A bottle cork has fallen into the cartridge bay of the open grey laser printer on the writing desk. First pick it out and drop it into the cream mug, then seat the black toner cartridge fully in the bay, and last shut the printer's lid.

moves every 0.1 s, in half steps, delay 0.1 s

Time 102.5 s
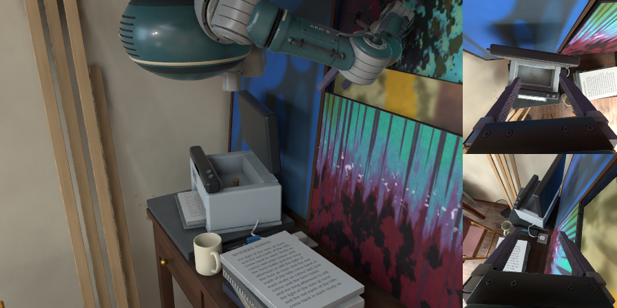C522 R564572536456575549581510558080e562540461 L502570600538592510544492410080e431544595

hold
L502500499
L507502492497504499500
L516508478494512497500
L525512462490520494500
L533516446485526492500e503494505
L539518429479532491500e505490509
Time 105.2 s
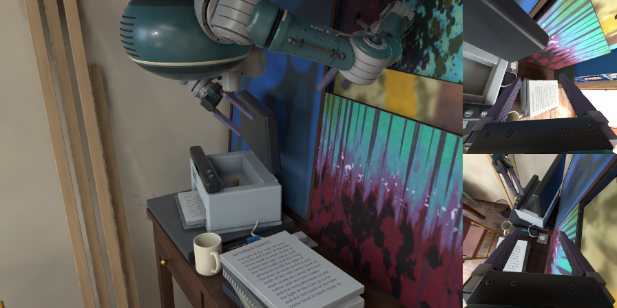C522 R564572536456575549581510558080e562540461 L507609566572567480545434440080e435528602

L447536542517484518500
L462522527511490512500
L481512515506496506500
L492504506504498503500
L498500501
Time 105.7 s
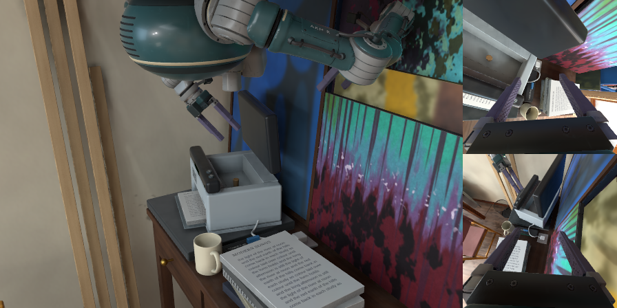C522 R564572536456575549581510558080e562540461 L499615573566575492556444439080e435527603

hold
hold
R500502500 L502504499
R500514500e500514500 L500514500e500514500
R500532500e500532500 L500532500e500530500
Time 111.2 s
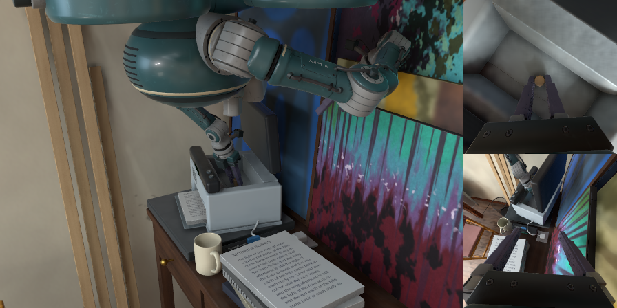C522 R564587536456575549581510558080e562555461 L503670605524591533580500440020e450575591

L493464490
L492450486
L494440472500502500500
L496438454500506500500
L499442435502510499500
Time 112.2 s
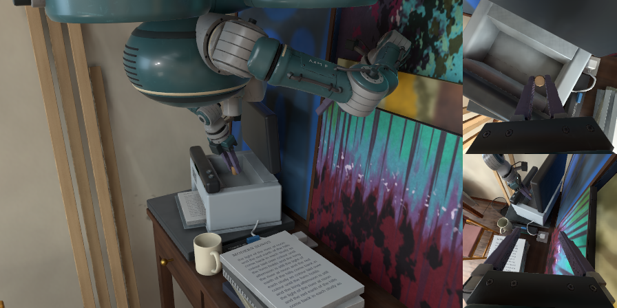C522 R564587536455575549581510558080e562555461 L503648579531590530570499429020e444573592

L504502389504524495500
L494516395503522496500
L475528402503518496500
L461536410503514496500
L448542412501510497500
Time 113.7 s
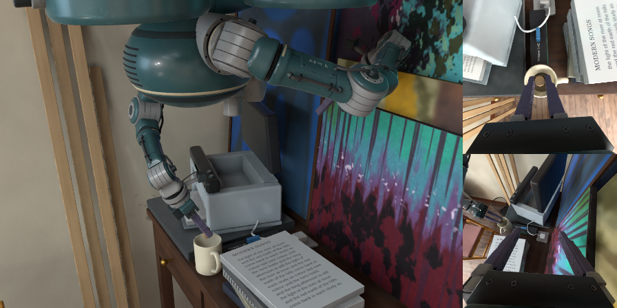C522 R564587536456575549581510558080e562555461 L481672526544586525549500413020e441590555

hold
L500500500
hold
hold
L503506501
L503512501500500500516
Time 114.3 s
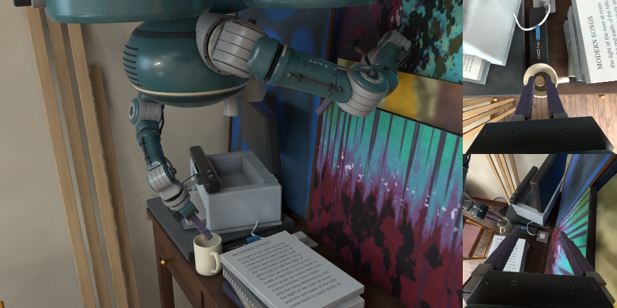C522 R564587536456575549581510558080e562555461 L481673526544587525549500413020e441590555

L503514501
L503512501
L503508501
hold
hold
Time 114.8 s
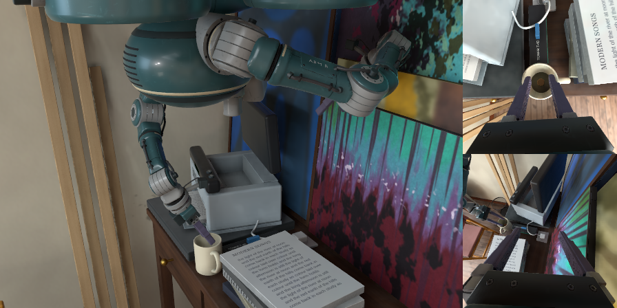C522 R564587536456575549581510558080e562555461 L482675526544586525549500413036e442591554

hold
hold
hold
L503492501500500500533
L507484505
L521482514500502500500
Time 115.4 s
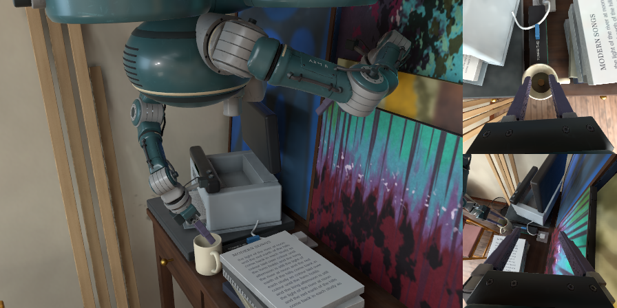C522 R564587536456575549581510558080e562555461 L482674526544587525549500413036e442591555

L539486522500504500500
L558498532500506500500
L572510541
L579524546500504500500
L579532546
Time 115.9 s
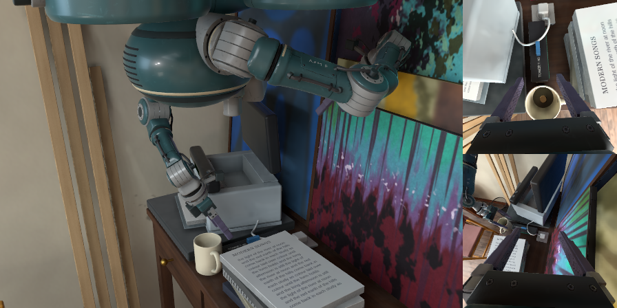C522 R564587536456575549581510558080e562555461 L499676536544587523545500411069e448591561

L571532539500502500500
L557528531
L542522523
L526512515
L511506508
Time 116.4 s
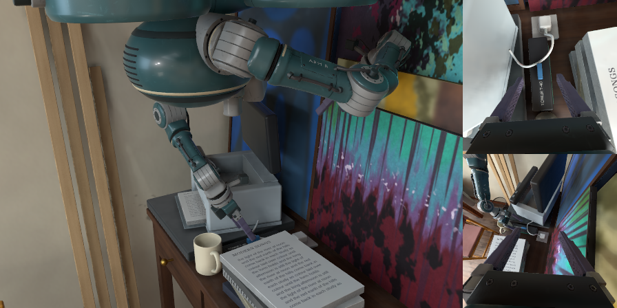C522 R564587536456575549581510558080e562555461 L510681542544587523545500411069e457593561

hold
hold
hold
L502506499500502500497
L503516501
L507528501500500500500
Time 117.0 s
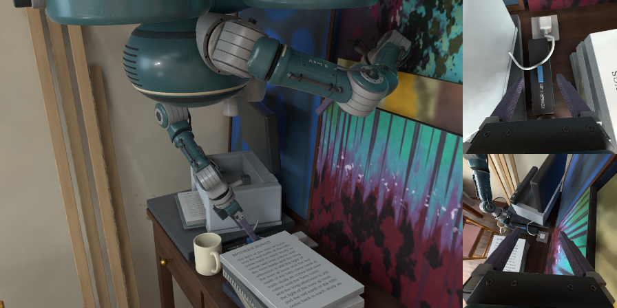C522 R564587536456575549581510558080e562555461 L511683542545587522544500410069e458593561

L508536502
L511540503
L512538505
L512532505
L509524504500500500460
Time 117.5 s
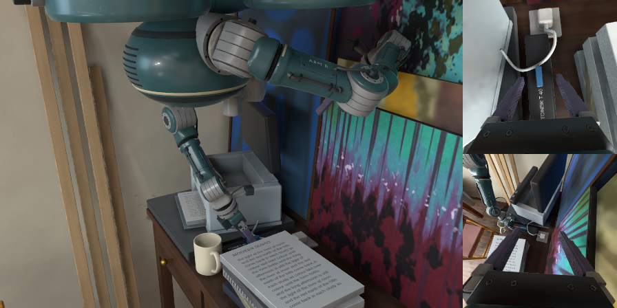C522 R564587536456575549581510558080e562555461 L514692543545587523545500411062e465594552

L506516503500500500460
L505510502500500500460
L504508503498500501490
L504508503498500501490
L504508503498500501490
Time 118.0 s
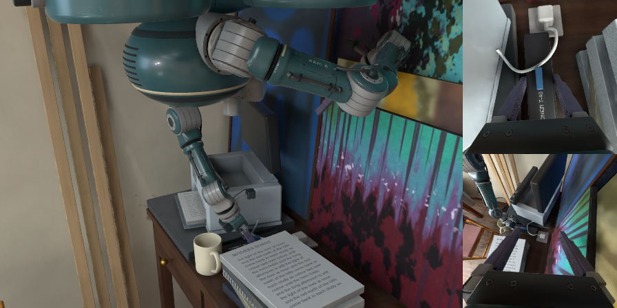C522 R564588536455575549581510558080e562555461 L514693544545586523545500411055e467594550

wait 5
L503506501
L503504501
L503496501496500505500
L502488499494500510500
L504474498492502518500
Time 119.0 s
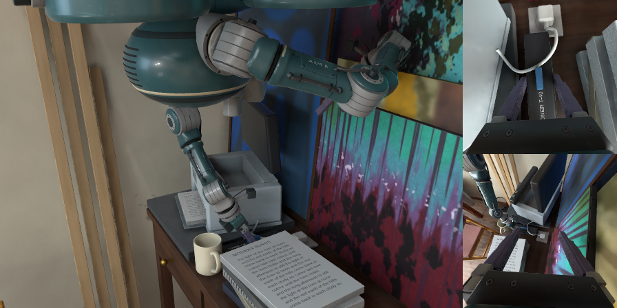C522 R564587536456575549581510558080e562555461 L514692543540589521545500411055e466594553

L505466497489504522500
L507458496486506525500
L507454492487508527500
L505450488487508527500
L500450484489510526500
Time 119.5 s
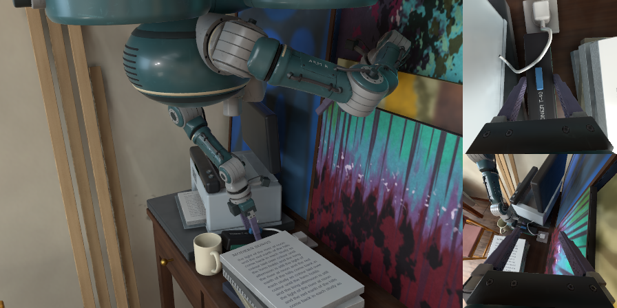C522 R564587536456575549581510558080e562555461 L515682541518598508540500408055e469591565

L487454480491510521500
L471458475492508515500
L452458469494504510500
L442464468498502505500
L438472469
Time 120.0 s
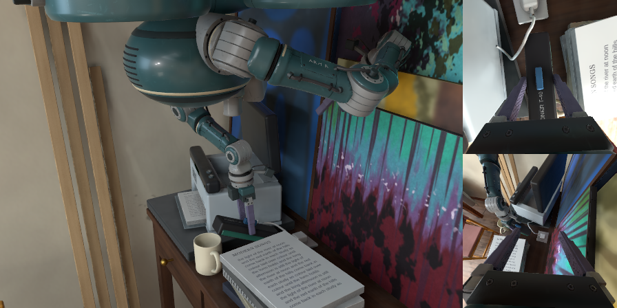C522 R564587536456575549581510558080e562555461 L506672535508600502535499406055e466590570

L446480475
L458484481
L474490485
L489496492
L496500497
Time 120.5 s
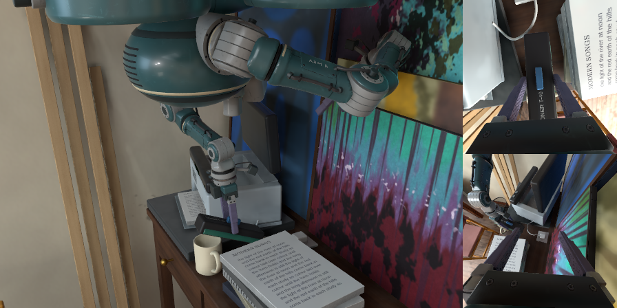C522 R564587536455575549581510558080e562555461 L497669531508600503535500406055e460590570

hold
hold
hold
L500492500502496499500
L501486502503492496500
L503476501507486492500
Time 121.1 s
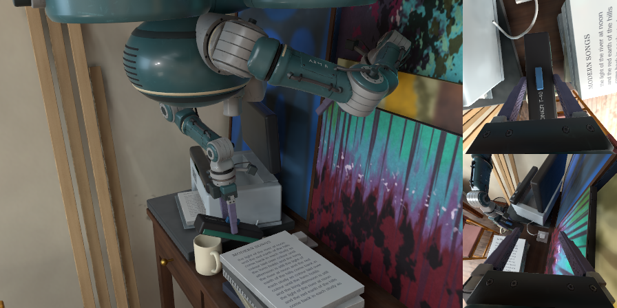C522 R564587536456575549581510558080e562555461 L497668531509599504538500407055e460590570

L504470503510478488500
L504460500510472485500
L504456503512470484500
L504452503514468484500
L501452502516468483500
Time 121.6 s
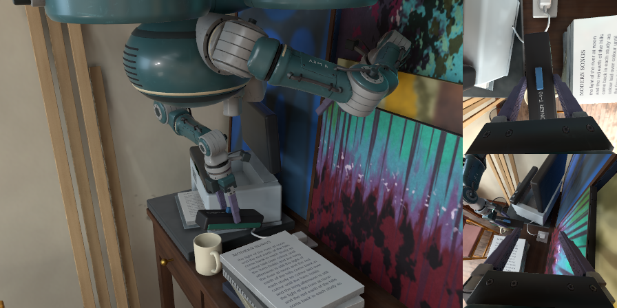C522 R564587536455575549581510558080e562555461 L498659531519597517558503419055e455591566

L501450502515468481500
L503452505513466482500
L508456514514466484500
L510462527515466485500
L515470544514466488500
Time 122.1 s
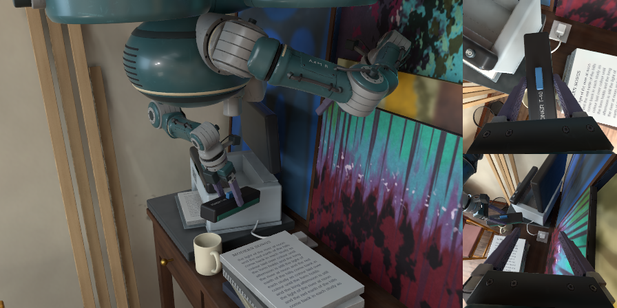C522 R564587536456575549581510558080e562555461 L499648534526590535580501439055e453593559

L520478562513464491500
L526486579514464492500
L528490590514462492500
L521492598511462494500
L511492601505462497500
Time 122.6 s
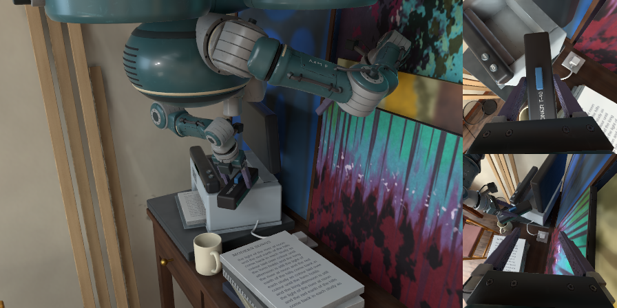C522 R564587536456575549581510558080e562555461 L505644556516584552596500471055e456592562

L498492607499464498500
L490492609497462499500
L482490611495462498500
L479492609493462499500
L477496610491464500500
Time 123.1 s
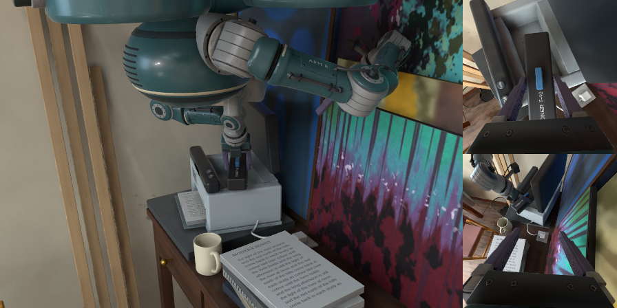C522 R564587536456575549581510558080e562555461 L503643581500586550600499501055e453588574

L481502605494466501500
L490516592498474501500
L498534576501480502500
L502552555503488501500
L507558535504494500500
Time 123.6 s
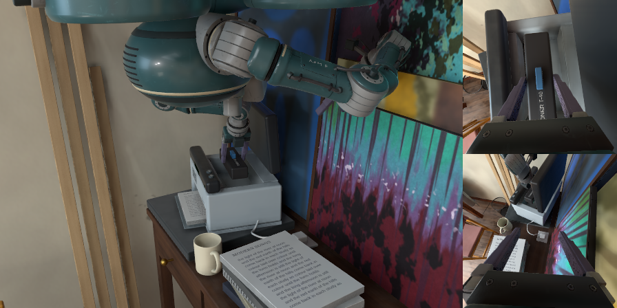C522 R564587536456575549581510558080e562555461 L501651603488588547597501523055e454584581

L508558514504500500500
L509552504
L507544501
L506534499
L504524500
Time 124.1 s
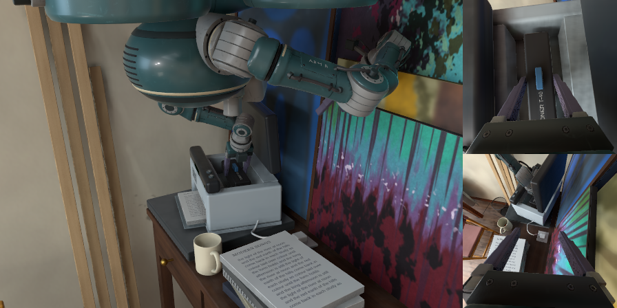C522 R564587536456575549581510558080e562555461 L502662605488587548597500523055e459587577

L504516498
hold
hold
L500498500
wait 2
L500500500
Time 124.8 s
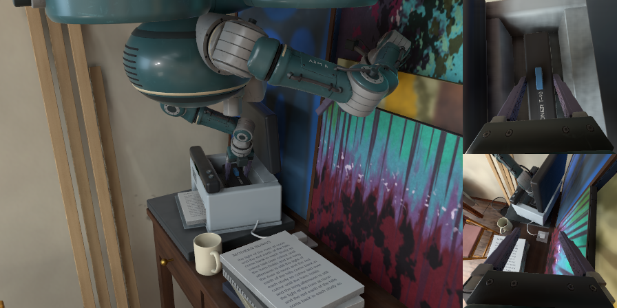C522 R564587536456575549581510558080e562555461 L503664605489587548597500523055e460587576

L500502500
L500504500
L501506502
L501508502
L500510500
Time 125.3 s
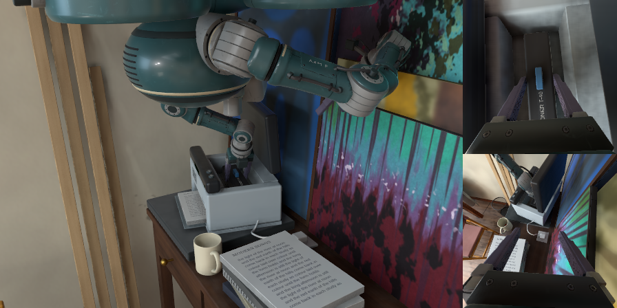C522 R564587536456575549581510558080e562555461 L503666605489587548597500523055e460588576

L500510500
L500498500500500500500
hold
hold
hold
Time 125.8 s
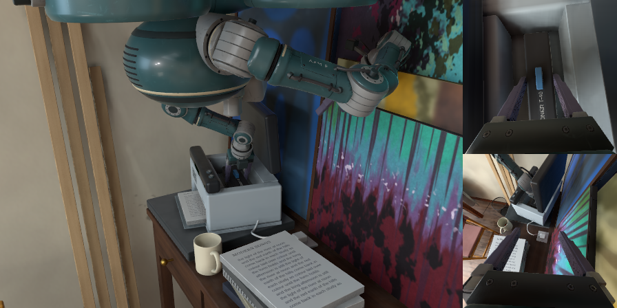C522 R564587536456575549581510558080e562555461 L503666605489587548597500523055e461588576

hold
hold
L500500500500500500510
hold
hold
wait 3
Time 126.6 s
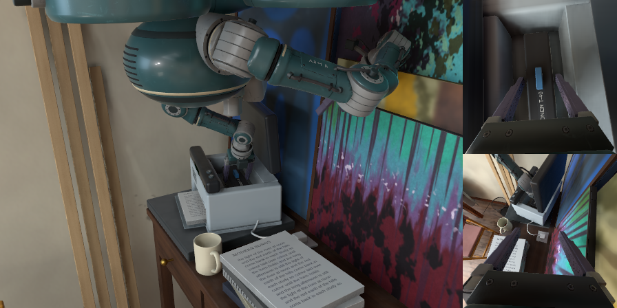C522 R564587536456575549581510558080e562555461 L503666605489587548597500523065e461588576

L500490496
L501478493
L501460493500502500500
L497450495500504500500
L498462496500504500500e485486524
Le502484529
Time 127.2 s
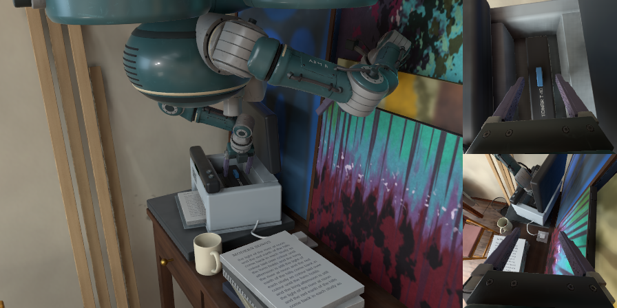C522 R564587536455575549581510558080e562555461 L502658603490587549598500521065e457586579

Le512482530
Le512482527
L494480506500506500460
L486446512500514500460e473464542
L476418522500524500460
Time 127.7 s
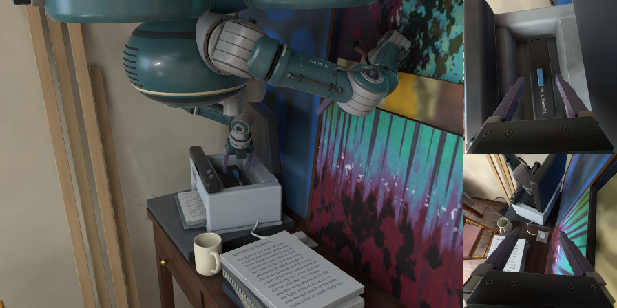C522 R564587536456575549581510558080e562555461 L502655604491587549598500518064e456580587

L470408532500530500460
L466404539501534502460
L469404539501536502460
L480402535500536500500
L493402529498534501500
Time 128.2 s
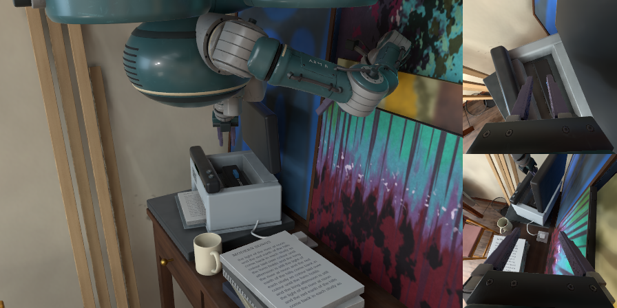C522 R564587536455575549581510558080e562555461 L494629613507586550599499488018e442556601

L513402520498534501500
L530400513501534502500
L541400510500534500500
L547400507500532500500
L553406506500532500500
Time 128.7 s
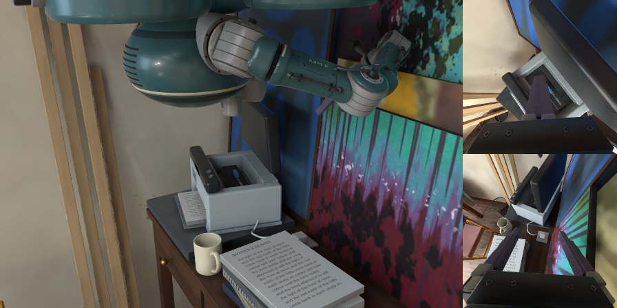C522 R564587536455575549581510558080e562555461 L501604616520587546592500460000e439534605

L561418499500532500500
L569440497500528500500
L581464491500526500500
L587492485500522500500e577602504
L590516481500518500500e585584498
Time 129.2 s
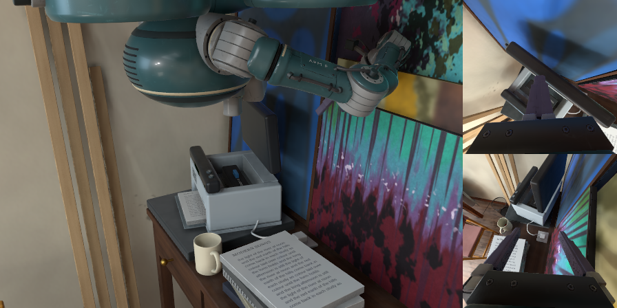C522 R564587536456575549581510558080e562555461 L517590615530587540580500440000e449548606

L577530484502514499500e570562492
L558540485502510499500
L533544489502506499500
L513544495
L502536499
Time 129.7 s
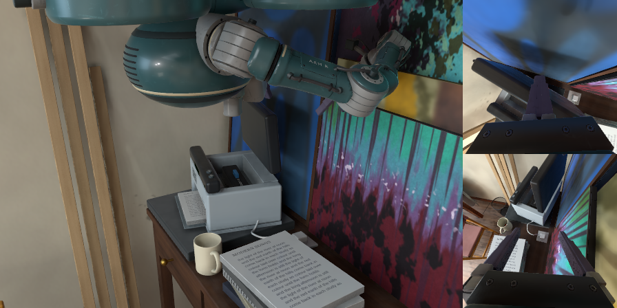C522 R564587536456575549581510558080e562555461 L532600611533587537574500433000e460559604

L497526499
L497516499
hold
hold
hold
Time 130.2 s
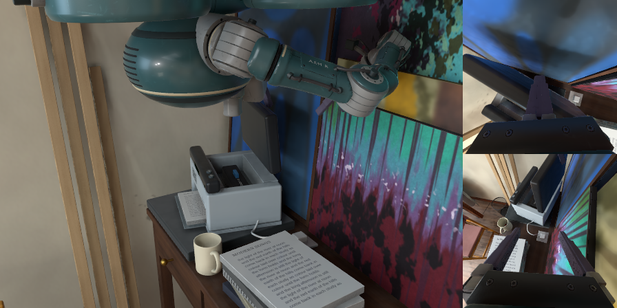C522 R564587536456575549581510558080e562555461 L532604611533587537574500433000e458560603

L495500498
L485500497
L466504491
L446508488
L427516482500500500500
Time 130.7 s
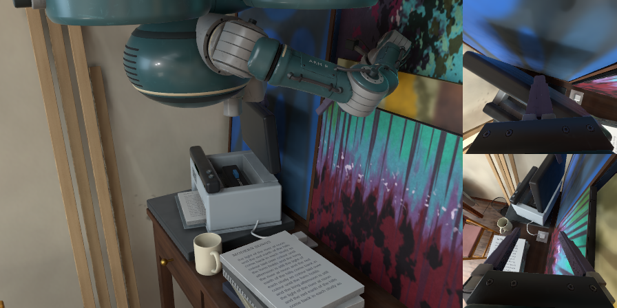C522 R564587536456575549581510558080e562555461 L526604610534586537574500433000e452557604

L416524479502500499500
L412534479
L414542478
L419552480500500500500
L423562480
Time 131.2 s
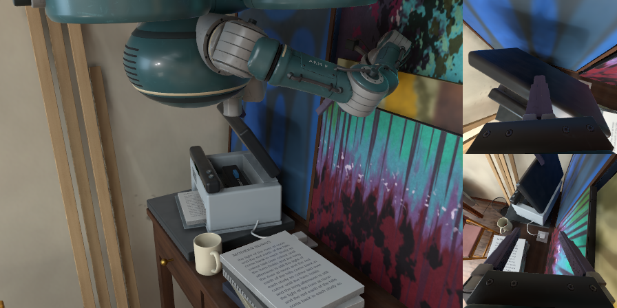C522 R564587536455575549581510558080e562555461 L505613605535585538574500433000e439539605

L432570482500500500500
L441576484502500499500
L452582487
L460582489
L471576493
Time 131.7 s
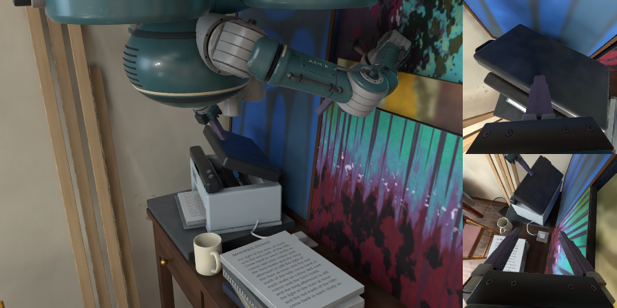C522 R564587536456575549581510558080e562555461 L491634602537584539574499432000e436545603

L481564494501500502500
L489548497
L494534497
L497522499
L498514501
